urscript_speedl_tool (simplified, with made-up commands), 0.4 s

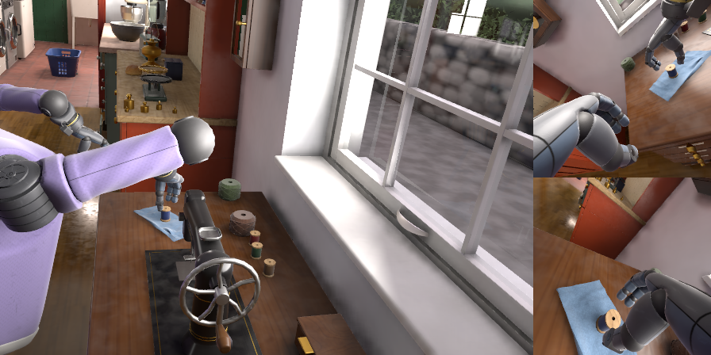R -212 606 1228, -1 100 0, 31 1 95, 48, tips 17 8 106, 26 72 107, 7 72 107. L -434 541 1294, 0 100 -1, -79 0 -61, 30, tips 17 -17 105, 26 -63 107, 7 -63 107. Camera 664, 5 38 93, 99 -12 0

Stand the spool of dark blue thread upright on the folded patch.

right: speedl(in_tool([-0.048, -0.076, -0.145, -0.01, 0.00, 0.20]), a=5)
right: rq_move(105)
right: set_thumb([0.000, 0.000, 0.000])
right: set_index([0.000, 0.000, 0.000])
right: set_middle([0.000, 0.000, 0.000])
left: speedl(in_tool([0.000, 0.000, 0.000, 0.00, 0.00, 0.00]), a=5)
left: rq_move(162)
left: set_thumb([0.000, 0.000, 0.000])
left: set_index([0.000, 0.000, 0.000])
left: set_middle([0.000, 0.000, 0.000])
